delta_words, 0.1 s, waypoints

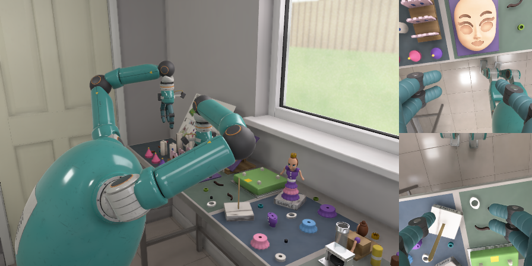R 10 501 1177, 0 100 0, -40 0 92, 71, tips 0 -50 146, 12 38 140, -12 38 140. L -142 414 1493, 0 100 0, 33 0 -94, 72, tips 0 50 145, 12 -39 141, -12 -39 141. Base. Camera 675, 0 30 95, 100 1 0

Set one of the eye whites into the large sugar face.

R right 3 down 14 away 5 cw 2 close 18t500509494i500489490m500489490 L close 18t500491495i500511490m500511490
